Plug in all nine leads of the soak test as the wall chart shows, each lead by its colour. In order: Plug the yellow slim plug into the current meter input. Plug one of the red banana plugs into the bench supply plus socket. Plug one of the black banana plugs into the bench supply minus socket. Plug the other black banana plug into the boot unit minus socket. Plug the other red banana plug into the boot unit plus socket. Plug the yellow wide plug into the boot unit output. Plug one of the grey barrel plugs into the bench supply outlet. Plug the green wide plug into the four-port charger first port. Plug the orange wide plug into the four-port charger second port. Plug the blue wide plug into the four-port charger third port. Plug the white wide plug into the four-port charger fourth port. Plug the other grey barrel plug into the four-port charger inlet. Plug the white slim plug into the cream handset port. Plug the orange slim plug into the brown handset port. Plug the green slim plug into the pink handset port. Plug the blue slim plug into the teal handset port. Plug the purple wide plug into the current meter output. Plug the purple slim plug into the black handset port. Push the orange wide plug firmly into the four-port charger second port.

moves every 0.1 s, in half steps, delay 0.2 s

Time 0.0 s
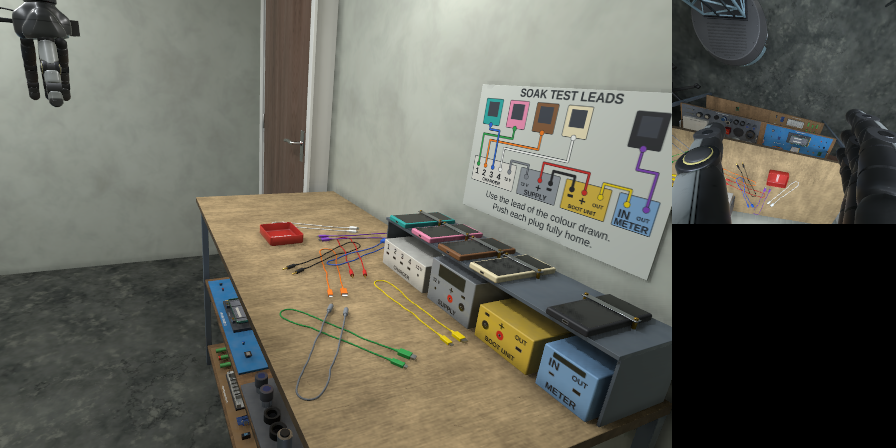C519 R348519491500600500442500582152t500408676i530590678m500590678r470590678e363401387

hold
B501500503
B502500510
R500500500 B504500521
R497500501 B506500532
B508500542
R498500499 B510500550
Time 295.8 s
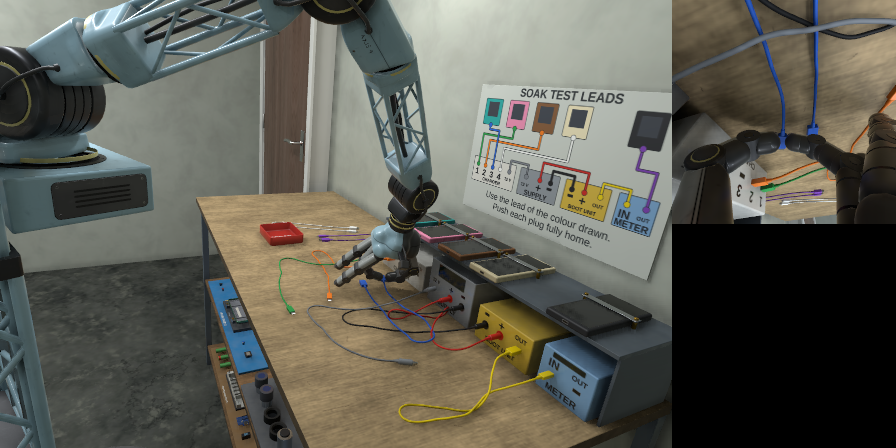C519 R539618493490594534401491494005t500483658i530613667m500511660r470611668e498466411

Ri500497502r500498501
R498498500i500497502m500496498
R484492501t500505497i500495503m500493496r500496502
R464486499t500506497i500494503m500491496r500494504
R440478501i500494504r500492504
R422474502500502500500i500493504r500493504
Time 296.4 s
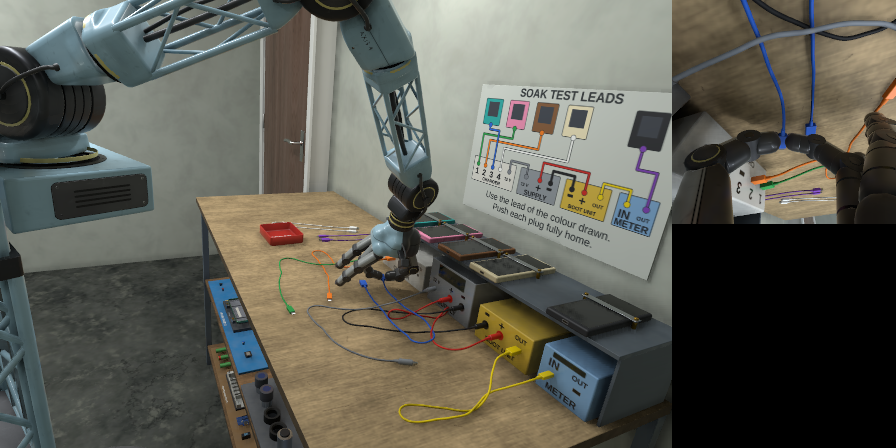C519 R538617493490594534401491494004t500484658i530608669m500512660r470607670e498465410

R411470511500504498500i500493503m500491495r500495502
R406470520500506498500i500496502r500495502
R411474539500508498500i500496502
R419480556500510500500t500507496m500489494
R436490573498508500500t500508495i500497501m500487493
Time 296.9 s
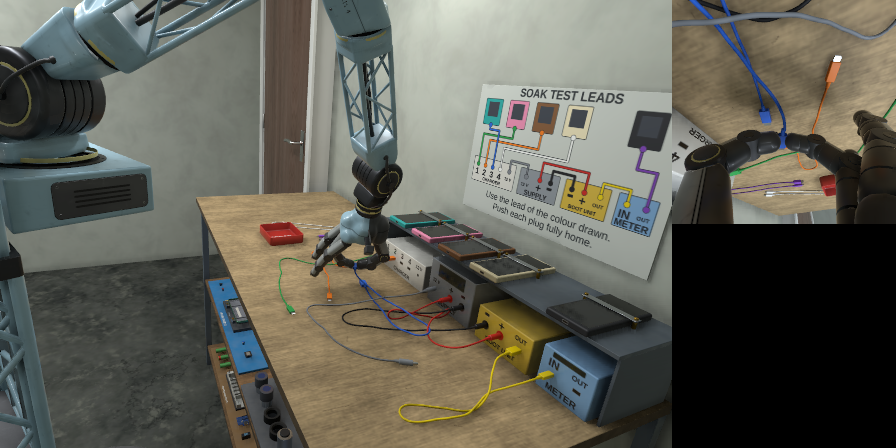C519 R516610495493594534400493498004t500484658i530598675m500511661r470596675e489447417

R455496589498508500500t500510494m500486491
R480504597500506500500t500511493m500484490
R504510599500506498500t500512493m500482489
R531516593t500512492m500481488
R545518590t500511493i500499500m500483490r500499501e512536571
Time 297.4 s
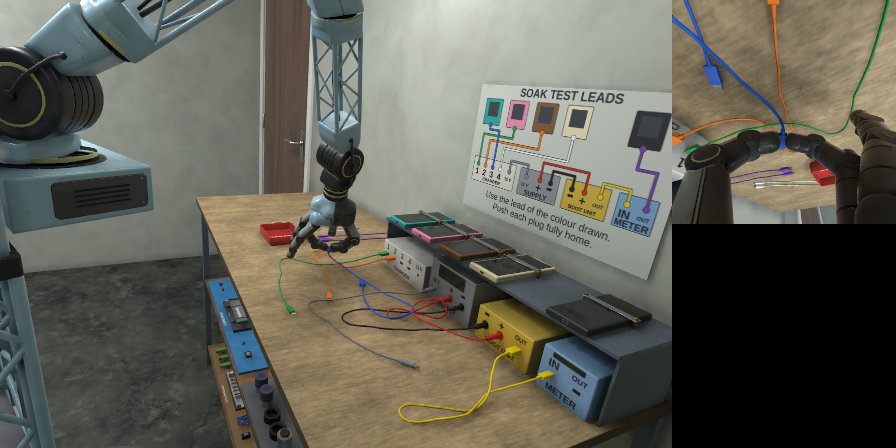C519 R503608514496594534400494505004t500484658i530595676m500511661r470595676e486443436

R560522579m500485490
R566522574m500483490
R565526567m500485491
R559530563m500483490
R548532552t500513492m500482489
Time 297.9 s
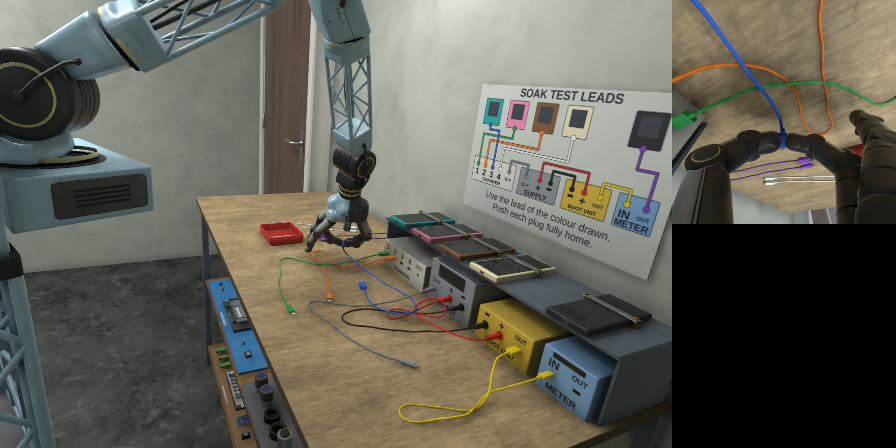C519 R516613536497594534400494506004t500484658i530594676m500511661r470595677e490453453

R535532541t500511493m500484490
R520532528t500512492m500483489
R509528517t500513492m500480487
R501526510i500496503
Ri500496503
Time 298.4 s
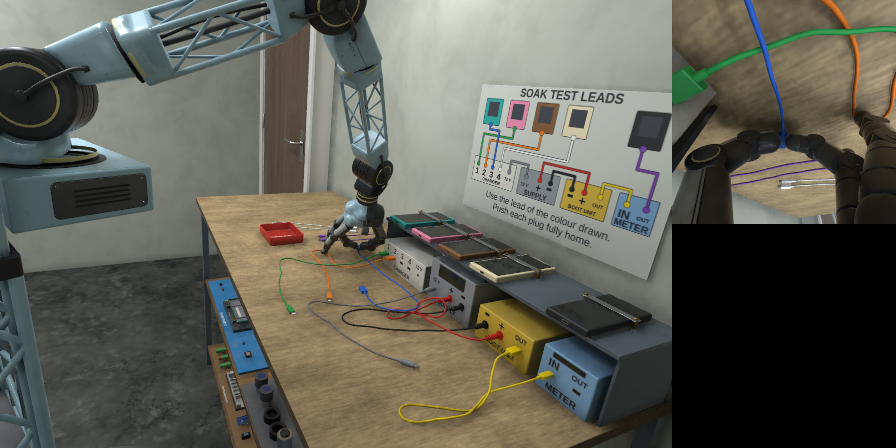C519 R527620548495594533400493505004t500484658i530600673m500511661r470594677e495466460

R495518508
hold
hold
hold
hold
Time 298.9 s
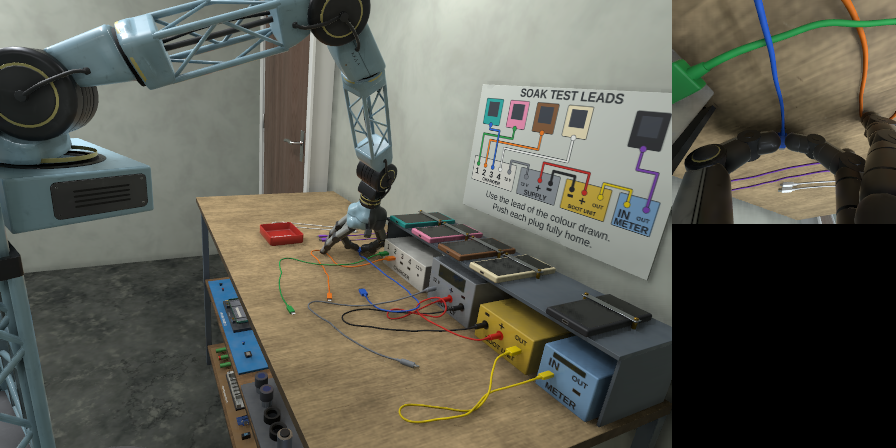C519 R527622550493594533401491505004t500484658i530605670m500511661r470594677e497470460

hold
R494510502
R490500501
R484488499
R474474494502500494500i500492504
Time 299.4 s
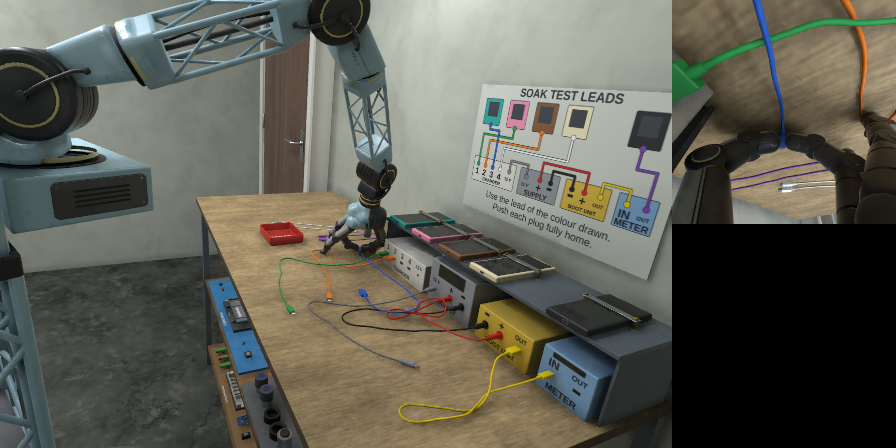C519 R527622550493594533401491505004t500484658i530605671m500511661r470594677e497470460

R469464487502494496500i500493504
R464470479502488500500t500510494i500495502m500485491r500499500
R458486476500482506500t500509495m500486492e500486472
R456506474499482508500t500510495m500485492
R462518475499484508500t500511494m500484490r500501500
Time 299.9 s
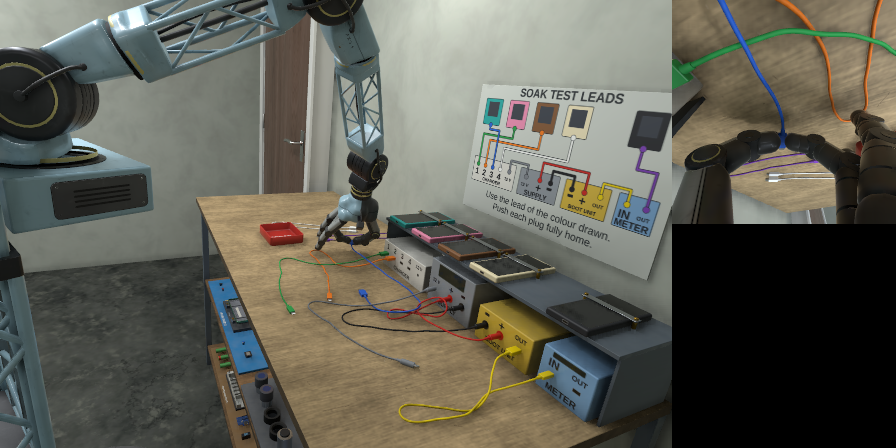C519 R518616546491594534400491497004t500484659i530594676m500511661r470593677e494461456

R473526482500490506500t500510494m500485491
R489530489t500511493m500483490
R498528498500498500500t500510494m500485491r500499500
R502522500t500507496m500490494
R502514500m500489494
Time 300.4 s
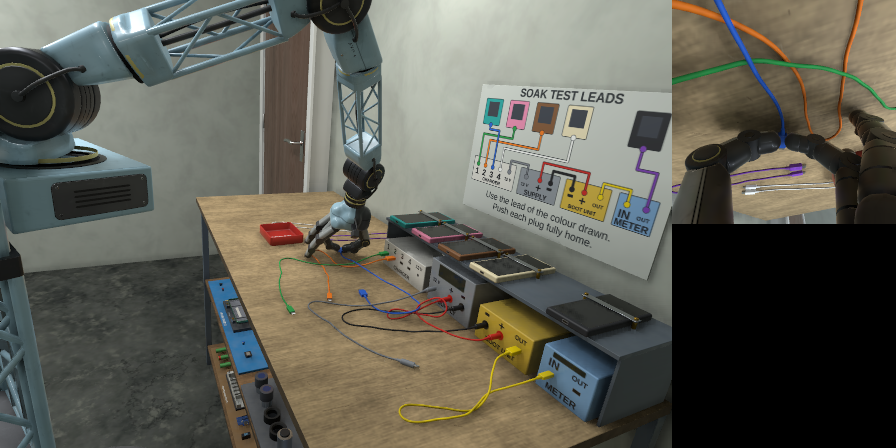C519 R513621542484593532401487489004t500484659i530595675m500511661r470594677e497466452

Rt500509495m500487493r500501500
Rt500510494i500497502m500485491
Rt500511493m500484490
Rt500512492m500482488
Rt500513492m500480487
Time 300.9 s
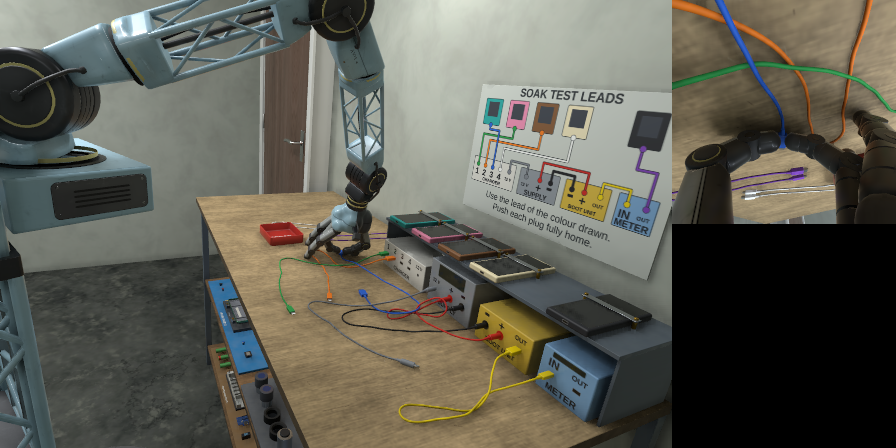C519 R513622542483593532402485489004t500484659i530598675m500511661r470595677e498468452

hold
Rt500510494i500497501m500485491
R498508500t500504498i500499500m500495497
Rt500499500i500500501m500501500
Ri500500501
Rt500498500i500498501m500501500
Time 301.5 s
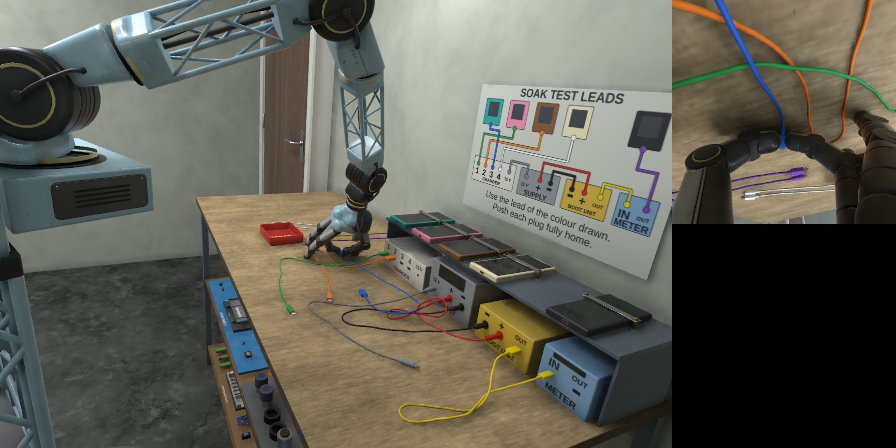C519 R513623542483593532402485489004t500484659i530599674m500511661r470594677e498468452

R500506500i500498501m500502500
R500504500t500496500i500497501m500504500
R500488498t500494500i500505497m500508500r500510495
R501470492t500492499i500511493m500509499r500517491
R504446478t500495499i500519487r500517490
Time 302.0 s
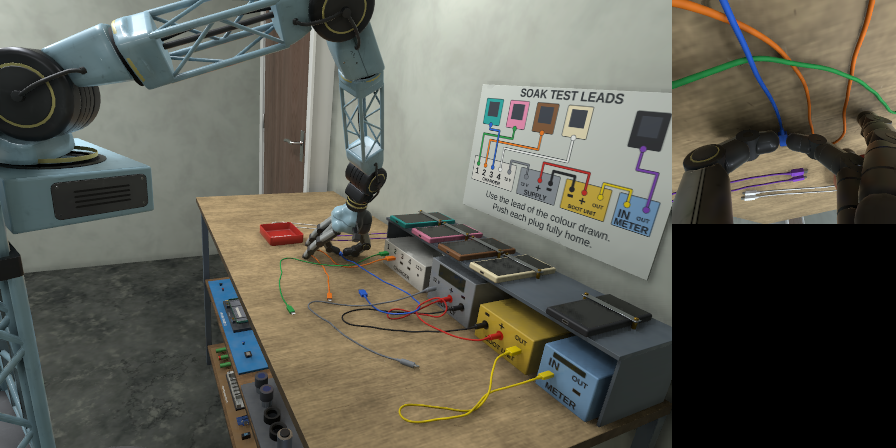C519 R513623542483593532402486489010t500481659i530602673m500514661r470595677e498467452

R509434461502496496500t500498499i500516489r500515490
R515440439500494498500i500511492r500512491
R518456421500492498500r500510491
R521472411500488498500i500502498r500507494
R524486406500488498500i500501499
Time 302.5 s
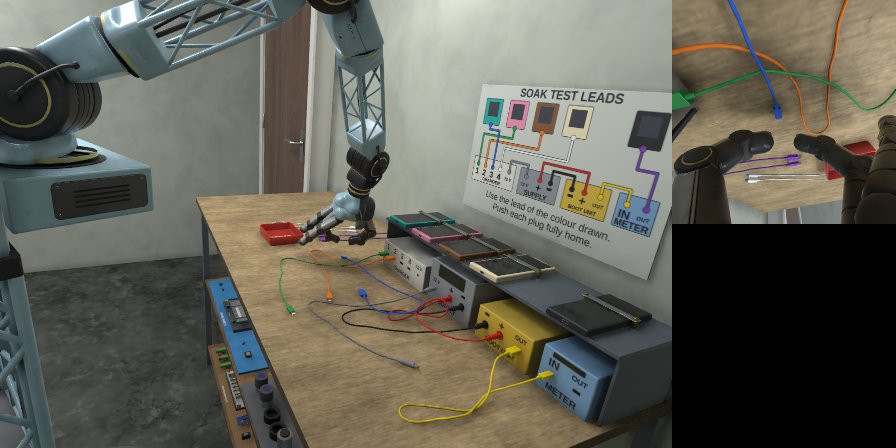C519 R515609532485594532402489486024t500475658i530623659m500522660r470619662e494456439

R524496404500486498500
R524500406502486498500i500501499e498500422
R522502403500486498500e499508414
R522502403500486498500e500520400
R522504405500488498500e499534386
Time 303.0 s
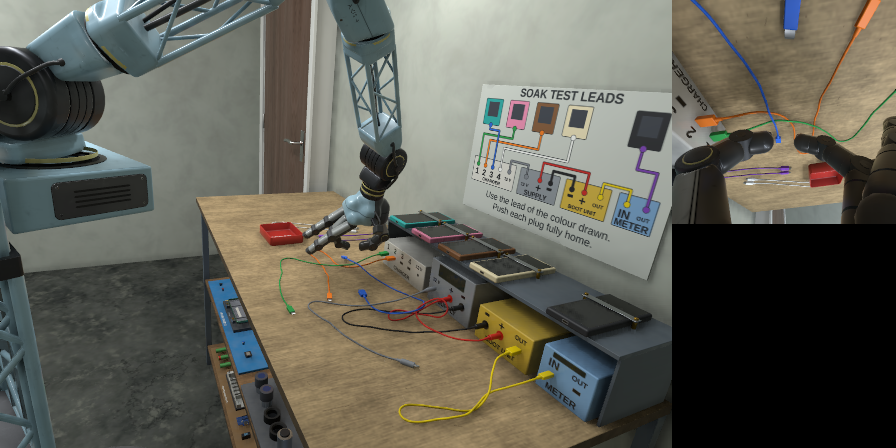C519 R521606510484594531403492476024t500475658i530624657m500522660r470625657e494454422

R521506409500490498500e497544383
R518510421500492498500e496544401
R515514435e495542417
R512514451500496500500
R509512465
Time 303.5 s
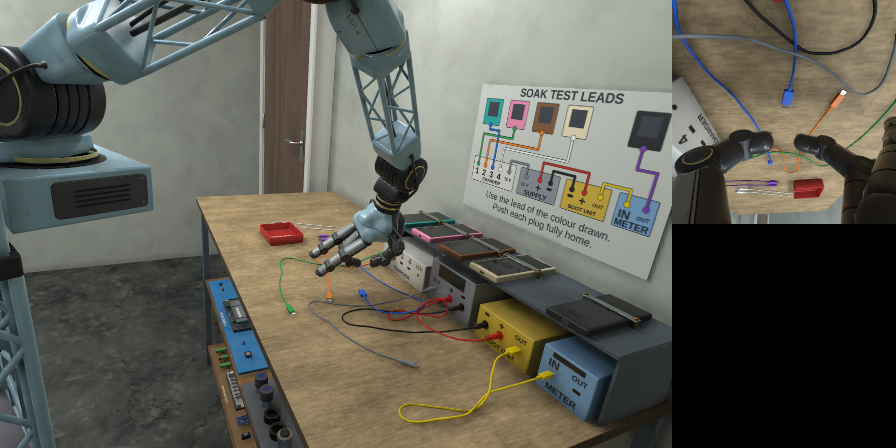C519 R527607486483594530406494466024t500475658i530624657m500522660r470625657e493463394

R504508480
R501504492
hold
hold
hold
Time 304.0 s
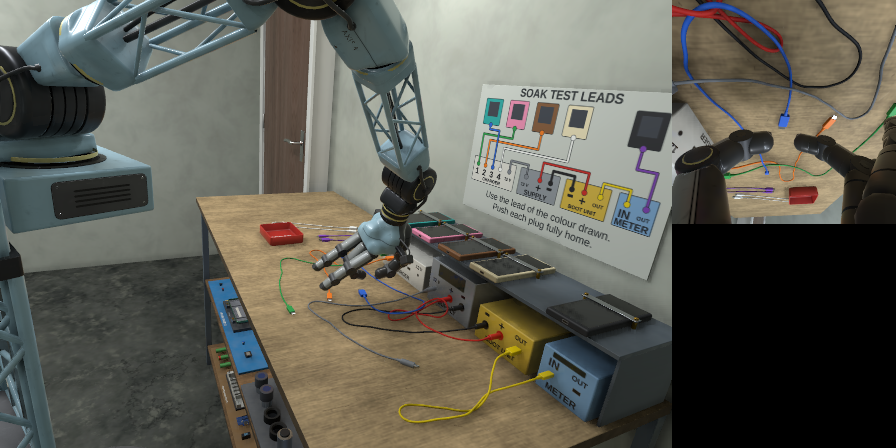C519 R529610477483594530407494464024t500475658i530624657m500522660r470625657e493467386

hold
R500500500
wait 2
R496512504500506500500
R491524507502512498500
R487532509502518498500
R487534507500520498500
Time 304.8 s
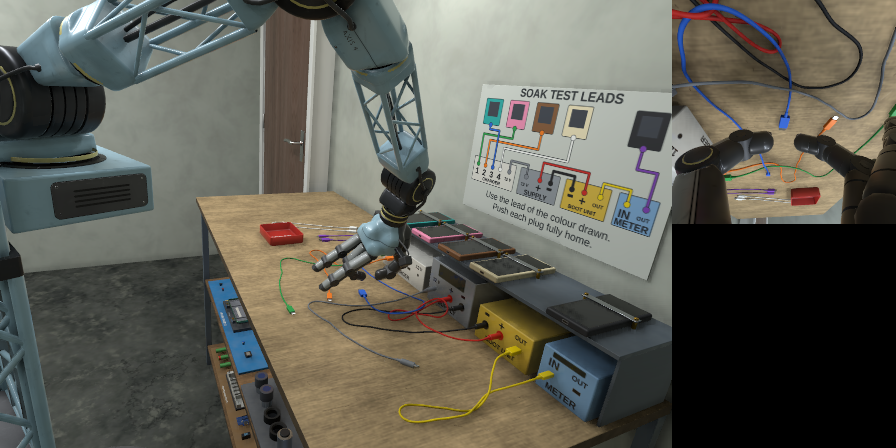C519 R528612478484594530406494467024t500475658i530625657m500522660r470625657e493468386

R491534507500518500500
R493532507500512500500
R496528502
R498524500
R500518500
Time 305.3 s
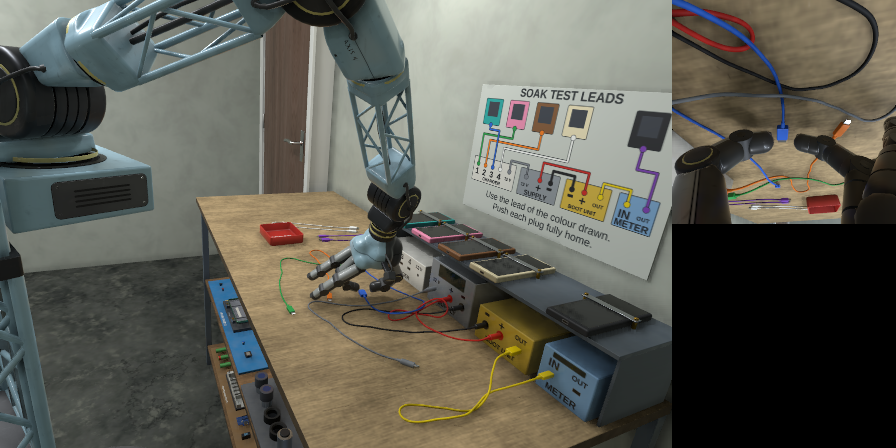C519 R526621480488594533402495480024t500475658i530625657m500522660r470625657e495469391

R500514500
R498508500
R498506500t500500501
hold
hold
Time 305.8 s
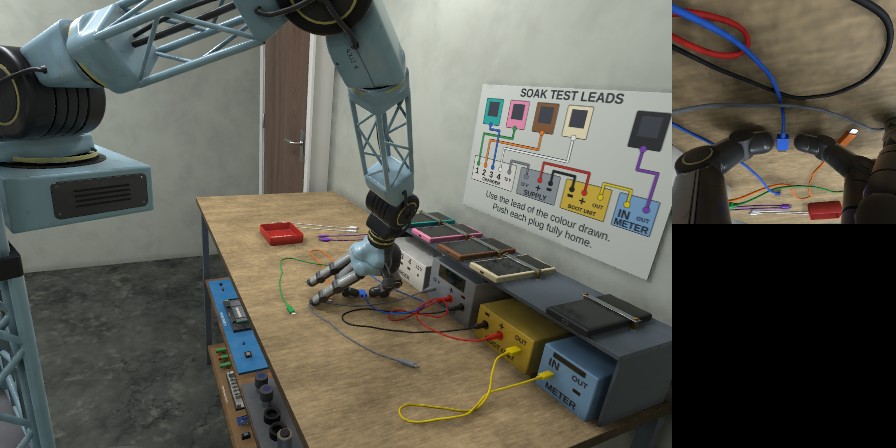C519 R526624480489594533402496480023t500476657i530625656m500522660r470625657e496471392

Rt500500502i500499501
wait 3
Rt500499502
hold
hold
R496506498t500502501m500497500
R496504496t500504501i500500501m500495500
R496504496500498502500m500495500
Rt500503500m500495500
Rt500503500m500495500
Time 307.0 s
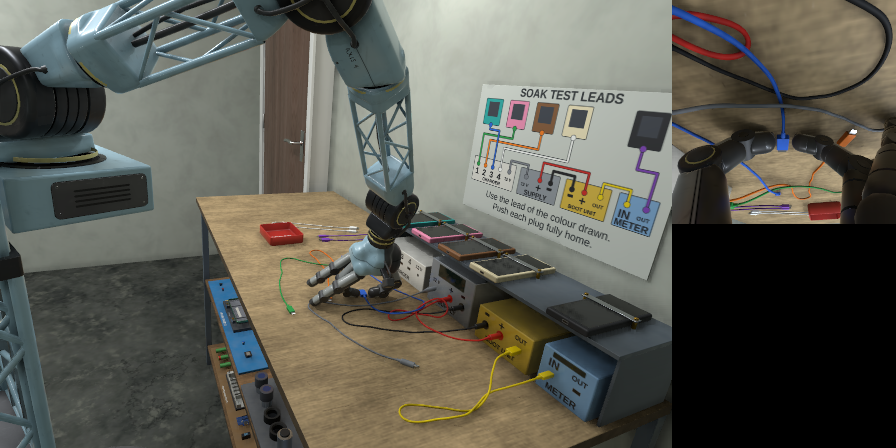C519 R526624480489594533402496480017t500478657i530625656m500519660r470625657e496471392

Rm500495500
Rt500498501m500499500
Rt500500499m500497498r500499501
Rt500501499i500497503m500496497r500496503
Ri500495505r500494505
Rt500503500i500493506m500496499r500494505
Ri500493506m500496499r500492506
R500500496
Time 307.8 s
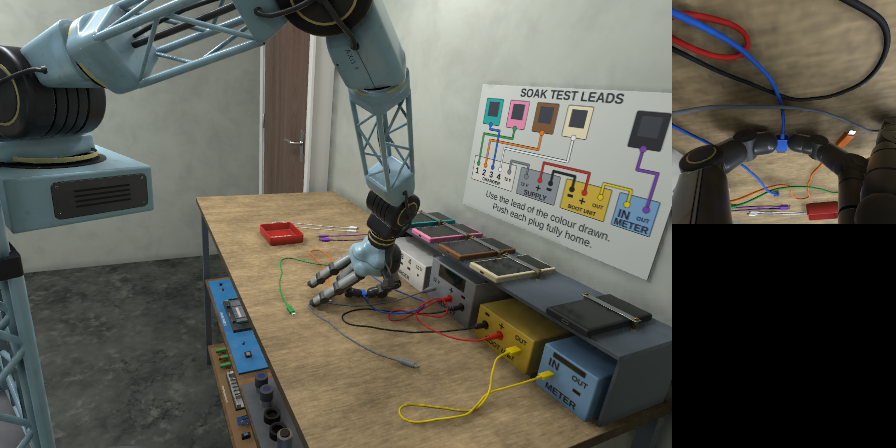C519 R526624479488594532402495479011t500480657i530623658m500514659r470621660e496471391

R501496490i500494505r500495504
R503488486t500503499m500496498r500495503
R503480484t500503499m500496498
R503474486t500504499i500497502m500495498
R501474490i500496503r500494504
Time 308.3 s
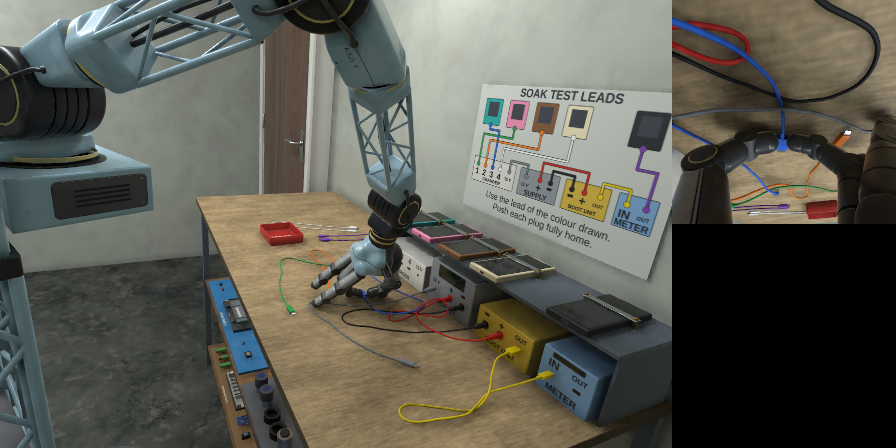C519 R526622478488594532402494479009t500481657i530618663m500513660r470612667e495471390

R500482494t500502499m500497499
Ri500497502r500497502
Ri500499500r500500499
Rr500502498
R500500504t500503498i500499501m500495498r500503498
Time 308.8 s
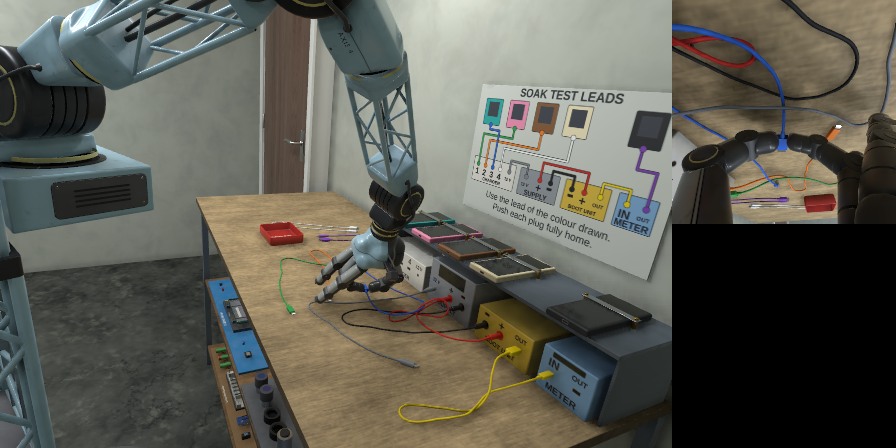C519 R527618475488594533402495479008t500482658i530612667m500513660r470604672e493467387

R493496517t500504497i500494504m500493496r500499501
R485490533500502498500t500505497m500491496r500494503
R483488541500508498500t500506497r500492504
R485488541500518500500i500495503r500493504
R485488539500530500500i500495503m500490495r500495503
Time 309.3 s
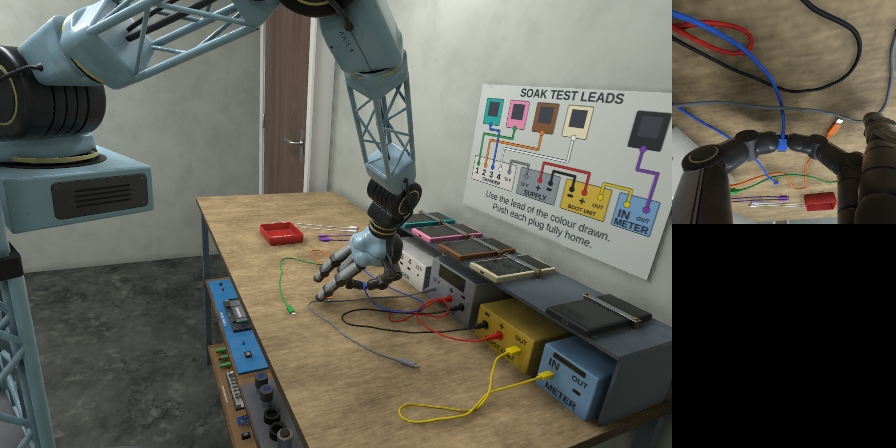C519 R525616480489594533402496480008t500482658i530606671m500513660r470602672e493464392

R484488543502540500500t500507496i500495503m500488493r500496502
R482488545500544498500t500509495m500486492
R487490541500546498500t500510495m500484491
R489490537500546498500t500511494m500483490
R491492531500544498500t500512493m500481489
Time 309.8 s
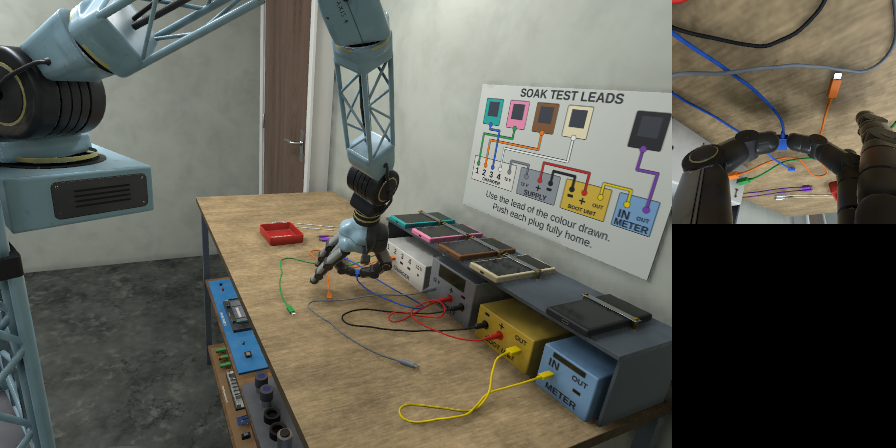C519 R521614490499594535400496508008t500482658i530601674m500513661r470595676e492454407

R494492530500540498500t500513493
R495492532500540498500t500513492m500480488
R497492532498540500500
R503490532498542498500
R518488526498548498500e459476607
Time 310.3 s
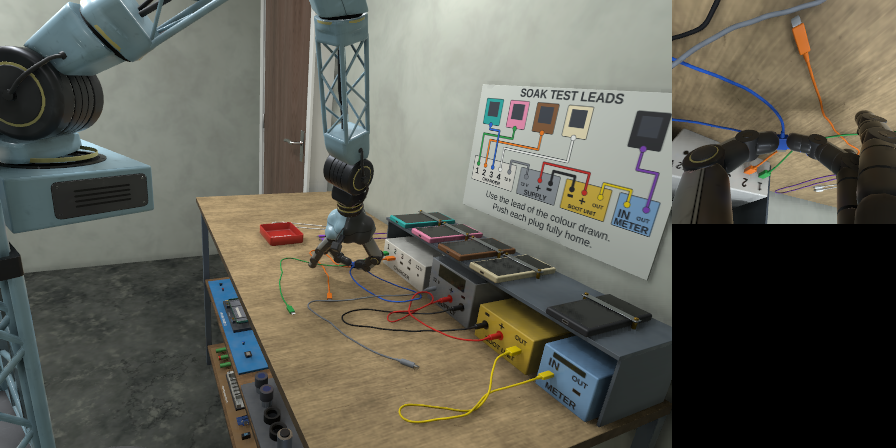C519 R520612499515593533413496550008t500482658i530600674m500513661r470595676e484440441

R531486517498552498500
R542486503498548498500
R544490498498540498500
R546500496498530500500
R546512500498518500500
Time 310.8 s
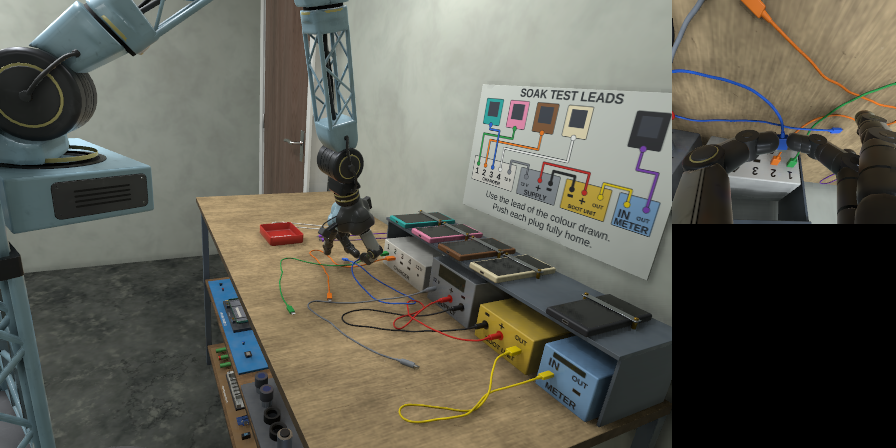C519 R527609503528593523441497581008t500482658i530600674m500513661r470595676e475436462

R547524510
R547528518
R539524517t500510494i500499500m500486492r500499501
R529514512t500508495m500487493r500498501
R514506505t500507496i500498501m500489495
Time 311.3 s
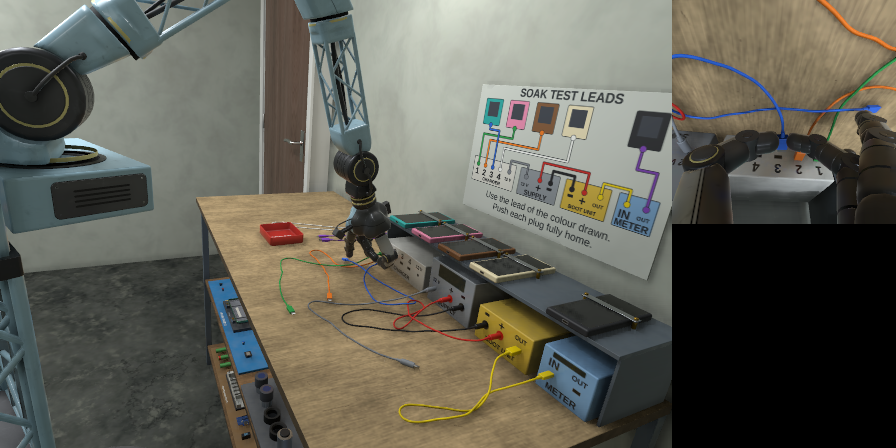C519 R538613505530593519451498587008t500482658i530600674m500513661r470595676e478442467

R506502502i500497501m500490495r500499500
hold
R500500500500502500500r500501499
Ri500498501
hold
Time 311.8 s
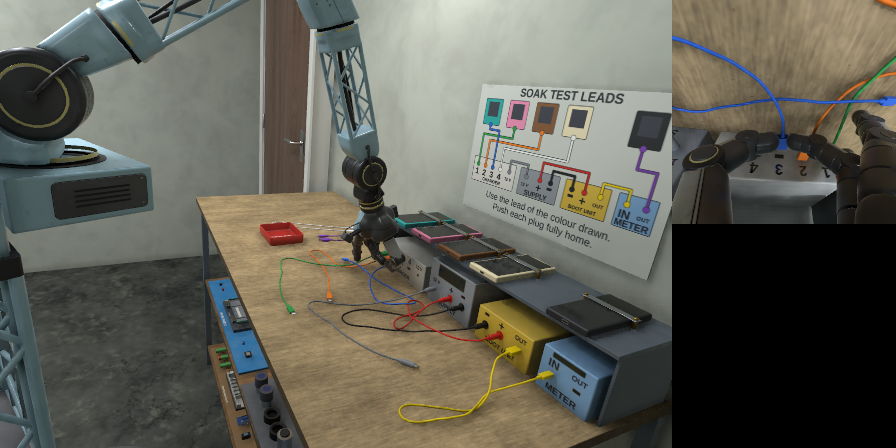C519 R542615507530593519451498587008t500482658i530596676m500513661r470593677e480445469

hold
hold
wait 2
R500502500500498502500
R502504500502496504500
R502504500
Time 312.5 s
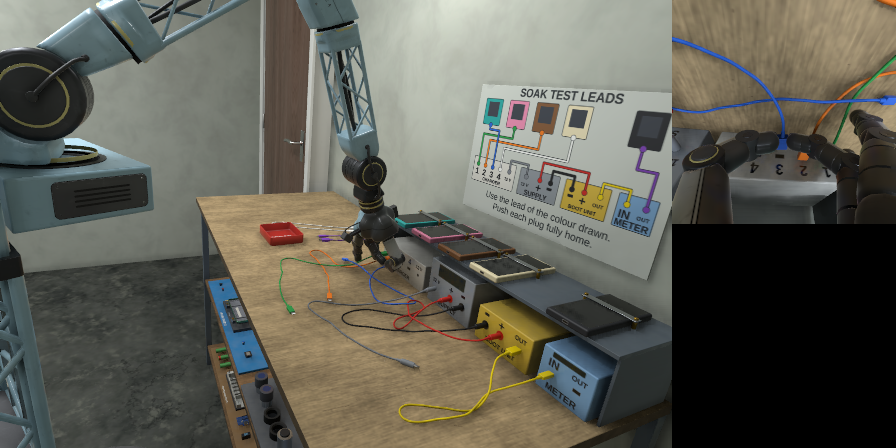C519 R542615507530593519452498587008t500482658i530594677m500513661r470594676e480445469

R502502500502500502500
hold
R500500500
hold
hold
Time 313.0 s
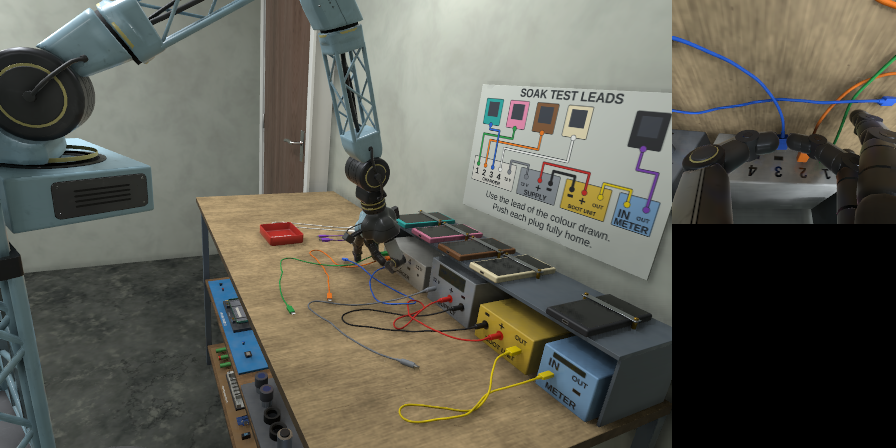C519 R542616507528594520450496587008t500482658i530594677m500513661r470594676e482446466

hold
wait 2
R504496500
R508492503
R512492503
R512494503
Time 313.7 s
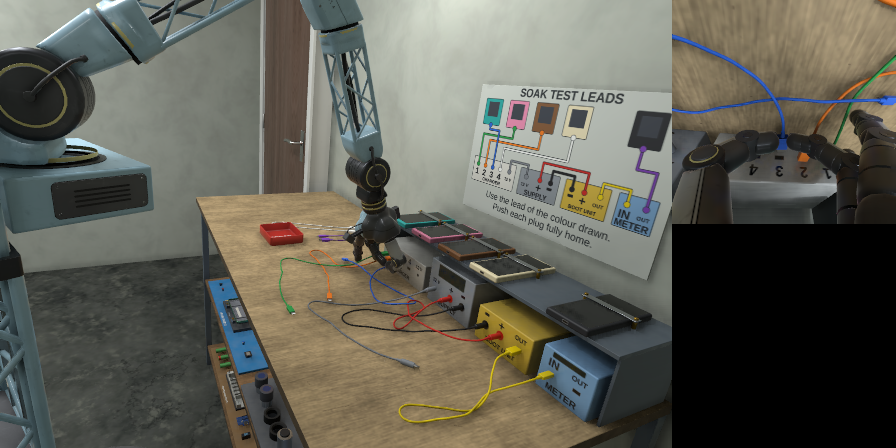C519 R543615507528594520450496587008t500482658i530594677m500513661r470594676e482446465

R510498505
R510502505
R510506505
R510506505
R508504505m500489494
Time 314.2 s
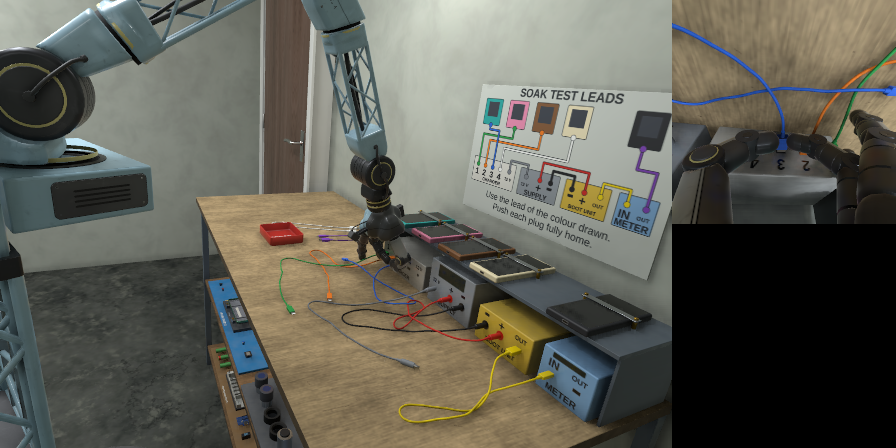C519 R545615508528594520450496587008t500482658i530594677m500513661r470594676e482446465

R508500505t500508495m500487492
R506500504t500509495m500484491
Rt500511495m500483490
Rt500512493m500481488
Rt500513493m500479487
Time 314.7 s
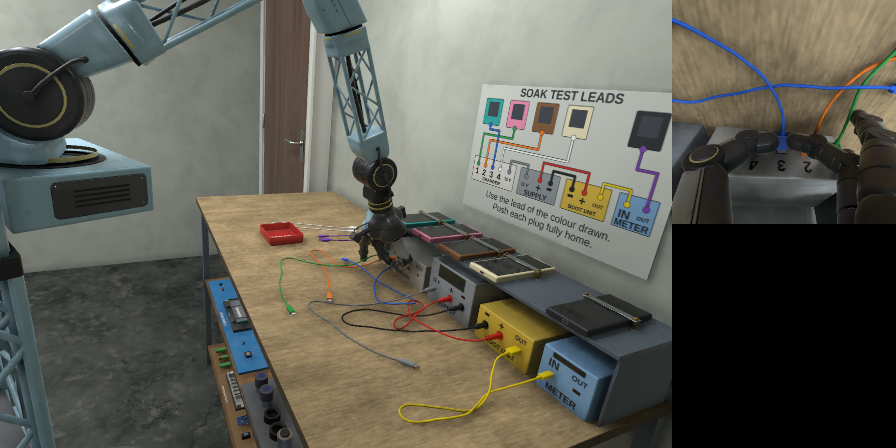C519 R546615509528594520450496587008t500482658i530594677m500513661r470594676e483448466

R504500502500500500500
hold
hold
R502496500498500506500
R502494500493500511500
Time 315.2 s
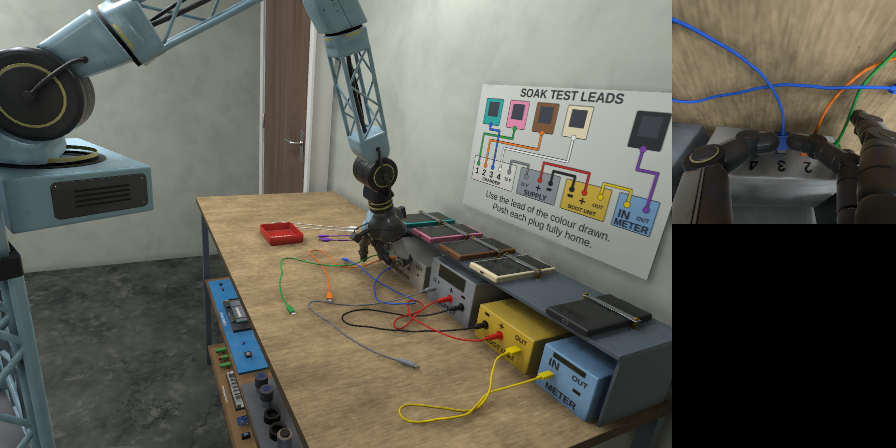C519 R546615509527594520450496587008t500482658i530594677m500513661r470594676e483448466

R504494500493500511500
R506496502495500508500
R508498503
R510498505
hold
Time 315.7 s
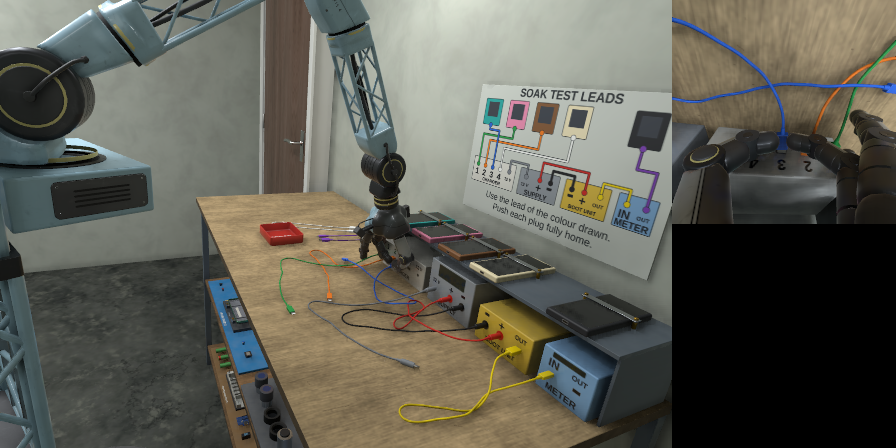C519 R547615509520597516450496587008t500482659i530594677m500513661r470594676e483448466

hold
R506500502t500510494m500484490
Rt500503498m500494497
R502500500t500499500m500500501
R498500500m500501500
R490502495508504501500t500499500
R485504493514506501500t500498500m500502500
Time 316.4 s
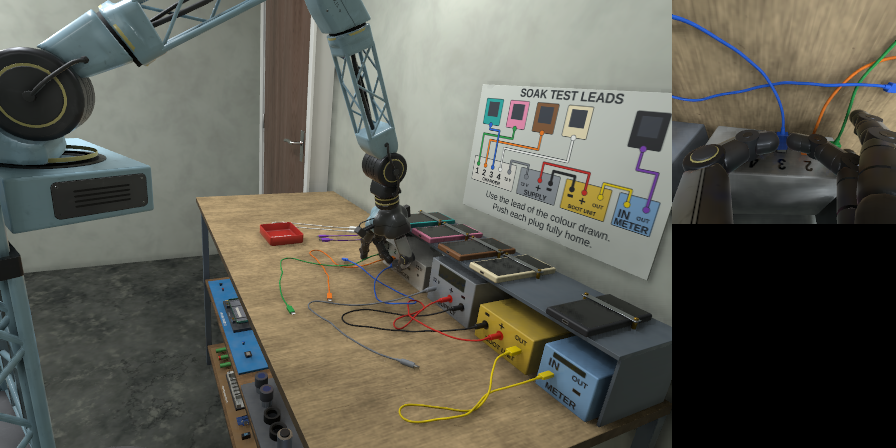C519 R547615509520597517450496586008t500482659i530594677m500513661r470595676e483448466

R485508491518506501500t500496500i500502499m500504500r500502499
R488508495516506501500i500511494m500506500r500511495
R492506497510504501500t500499500i500517491m500504499r500520489
R498502500t500501499i500522486
Ri500516489m500500499r500515490
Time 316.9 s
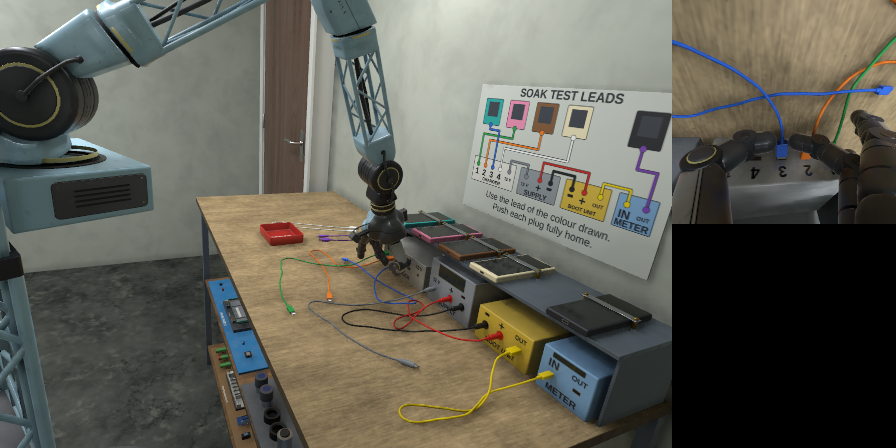C519 R544616508520594526453486587015t500478659i530598675m500517661r470598674e488449454

Ri500512491r500511491
Ri500507494r500509493
Ri500504496
Rr500503498
hold
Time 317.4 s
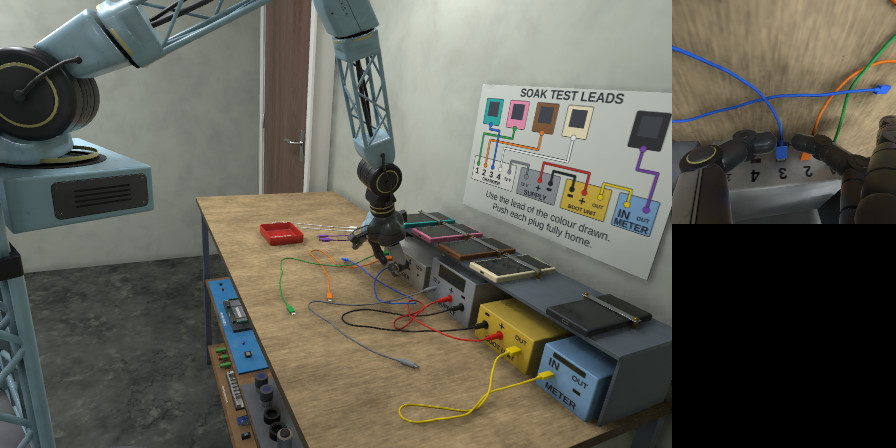C519 R544616508521594527454485587016t500479658i530622659m500519660r470622659e488449452

Ri500501499
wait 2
R500504500t500503500m500496500
R500508500t500505500m500495500
Rm500495500
R502502500t500504500m500495500
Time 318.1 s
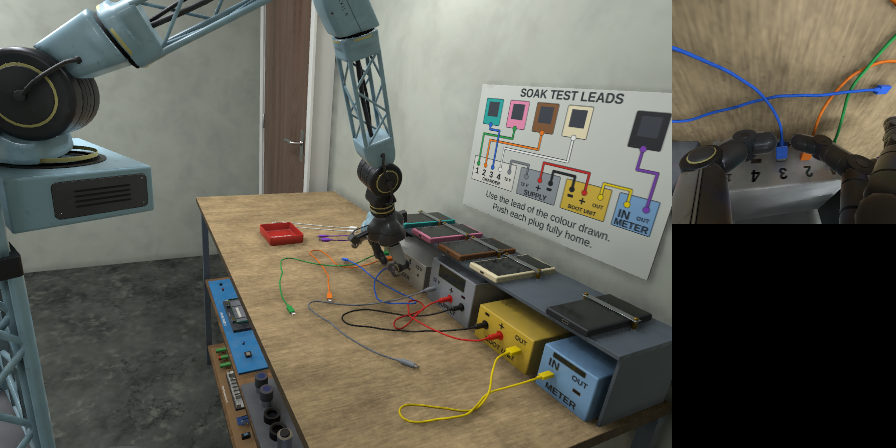C519 R544617508520594527454485587013t500480658i530624657m500517660r470624658e489450452

Rt500503500m500495500
R502500502500500502500t500504500m500494500
R502494504498498506500t500504500m500494499
R502490504495498510500t500499500m500494499
R504492506495498508500t500501499m500496498
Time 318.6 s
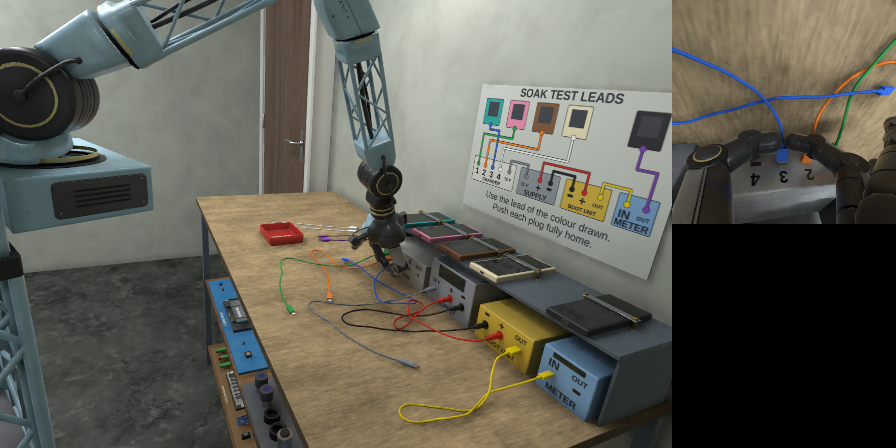C519 R544617508520594527454485587002t500485658i530624657m500511661r470624658e489451452

R507496507t500505497i500496503m500492495r500498502
R510498505t500508496i500493505m500489493r500493506
R510498505t500508496i500492506m500488493r500490508
R511498507i500492506r500491507
R511498509i500493505r500492506
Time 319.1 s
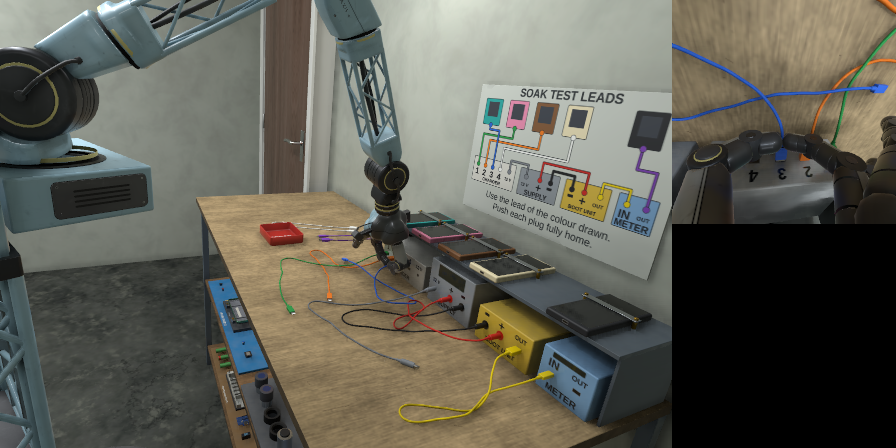C519 R544616508515596525454485587000t500486658i530619661m500508660r470620661e489451453

R513498509i500492505r500492505
R511500507i500493505r500493505
Ri500494504r500494504
Ri500494504r500495503
Ri500493504r500499500
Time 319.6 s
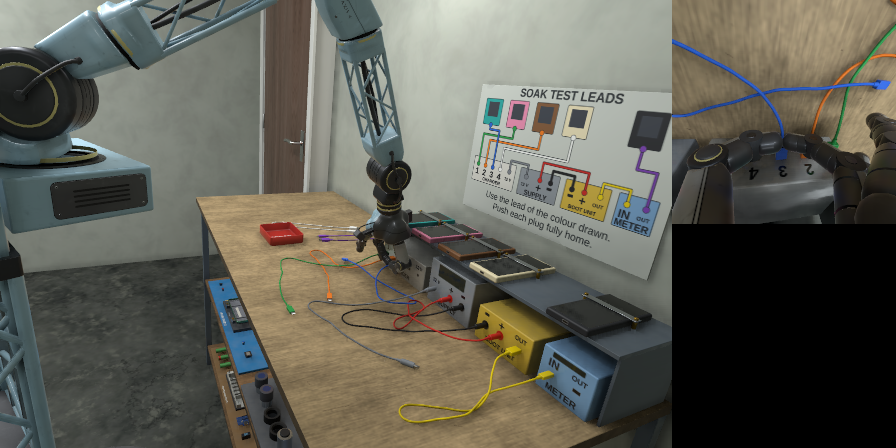C519 R546616509515596525454485587000t500486658i530608668m500508660r470608670e489451453

R509498507i500493504r500500499
Ri500494504r500498501
R514498505i500494503r500495503
R516500505i500495503r500494503
hold
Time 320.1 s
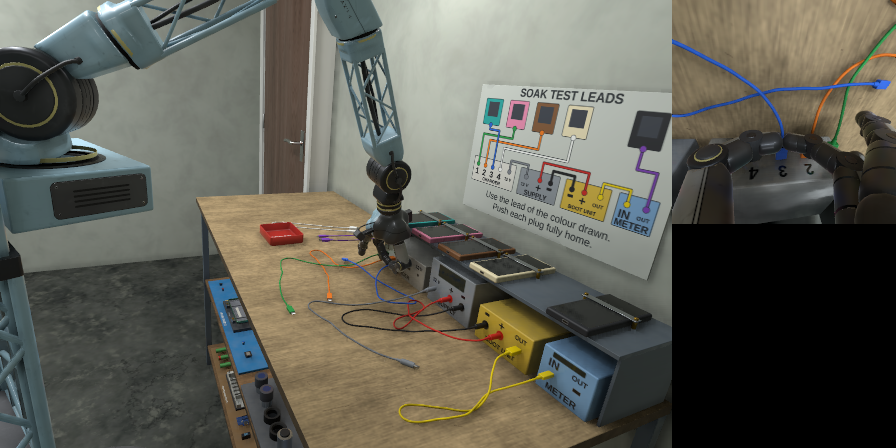C519 R546616509515596525454485587000t500486657i530600674m500508660r470604672e489451453

hold
Ri500499500r500497501
hold
R514498505m500489493
R512498505t500503498i500508496m500495496r500506497
R508498503t500495500i500520489m500506498r500513493
R504498500t500490501i500519489m500513500r500524484
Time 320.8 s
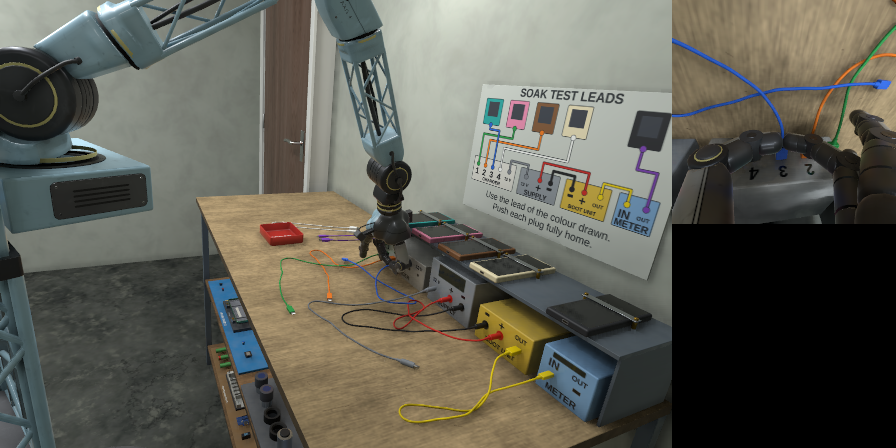C519 R546616509515596525454485587000t500487657i530594676m500508660r470596676e489451453

R502500498t500489501i500519487m500513501r500523484
R498500498500500502500t500492501i500514489m500511502r500514490
R494498500t500496500m500506501r500506495
R490482501t500499500m500501500
R483464509m500499500
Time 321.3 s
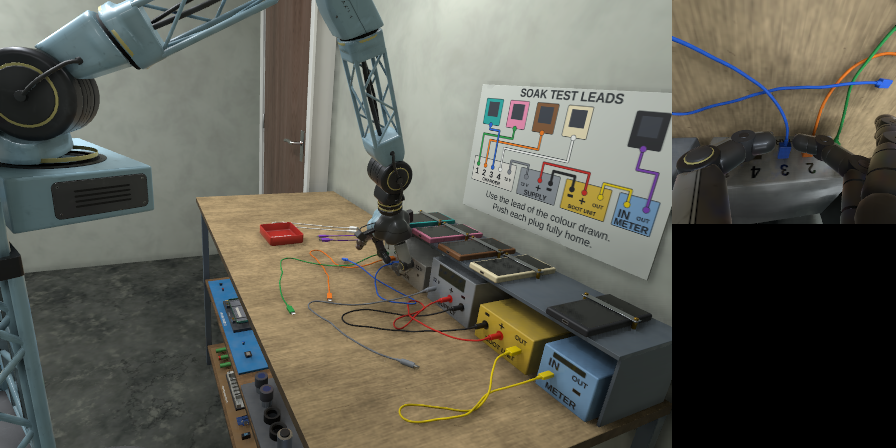C519 R546616508515596525454484587021t500477658i530620661m500522660r470623658e489451453

R469456534500502498500r500503497
R459462563500506498500m500499500
R453476584498510498500
R453484590498512498500
R452490590498514498500e448488598
